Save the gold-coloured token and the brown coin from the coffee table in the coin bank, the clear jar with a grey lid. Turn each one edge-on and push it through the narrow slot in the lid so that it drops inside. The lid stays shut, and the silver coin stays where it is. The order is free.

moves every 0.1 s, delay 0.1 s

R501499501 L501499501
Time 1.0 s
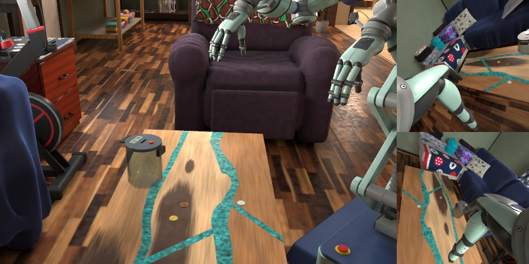C524 R527572567499600501426500433096t515488623i521606624m504606625r487607622e603545641 L589574475500600500574500567096t515512623i521394624m504394625r487393622e667577465

R501502501 L501502501
R501509501e490503498 L501509501e500508498
R501517501e491512498 L501518500e500517498
R501524501e491518498 L501524500e500523499
R501524500e491517498 L500524501e501522499
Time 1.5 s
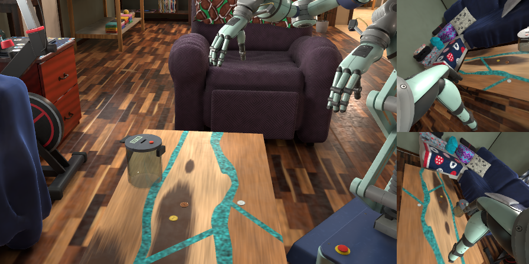C524 R527578567499600501426500433096t515488623i521606624m504606625r487607622e603549641 L589579475500600500574500567096t515512623i521394624m504394625r487393622e668580465

R501522500e491516498 L501522501e500521499
R501516501e490515498 L501517501e497519498
R501509501e489509498 L501509501e495513498
hold
hold
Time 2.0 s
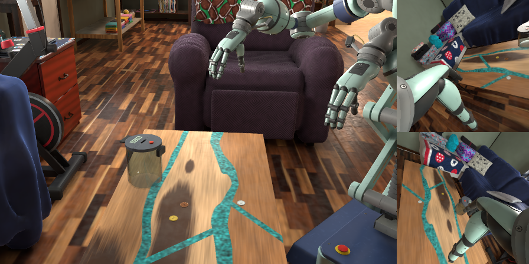C524 R527587567499600501426500433096t515488623i521606624m504606625r487607622e603560641 L589589476500600500574500567096t515512623i521394624m504394625r487393622e667591465

hold
L501500500
hold
Rm500497500
Ri498500500m500480498r500487501
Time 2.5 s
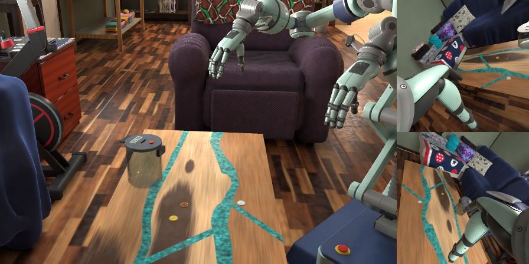C524 R527587567499600501426500433096t515488623i521606624m504606625r487607622e602559641 L589588475500600500574500567096t515512623i521394624m504394625r487393622e667591465

Ri496500500m501453483r500460494
Ri495500500m502444459r502439468
Rm502459454r503448451
Ri498500500m502483466r503474452
hold
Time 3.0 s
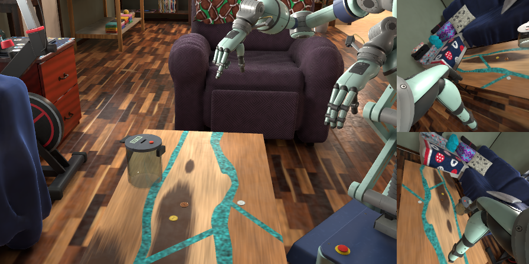C524 R527587567499600501426500433072t515488623i516604624m506545583r490542584e602559641 L589588475500600500574500567096t515512623i521394624m504394625r487393622e667591465

Rr500501490
Rt500501500i499499500r500500497
R499503496t500504501i499496501
R496509489500501500500t500507501i500493501
R491517480t500509501i500491501
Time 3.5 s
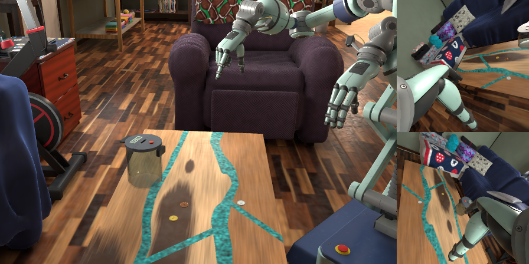C524 R526588566499600501426500433068t515490624i515603625m507543575r490540566e602559641 L589588475500600500574500567096t515512623i521394624m504394625r487393622e667591465

R488524473500501500500t500511501i500489501
R487524471499501500500t500510499i500489495
R489521474499502500500t500510494i500489490e465473486
R491519478t500511486i500490485
R491518481t500511484i501491487e473489482
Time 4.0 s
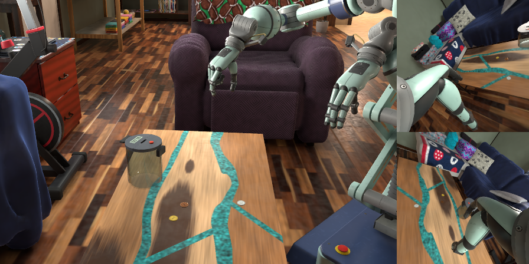C524 R520598553500600501424501435045t515505623i515586621m507543575r490540566e590552636 L589588475500600500574500567096t515512623i521394624m504394625r487393622e667591465

R490519480499502501500t500509488i501491492e479512475
R489519478i501496497e486535468
R489519475i500498499e489545462
R487524469499501500500t501503499i501497500e489548454
R484528464499502500500t500502499i500498499
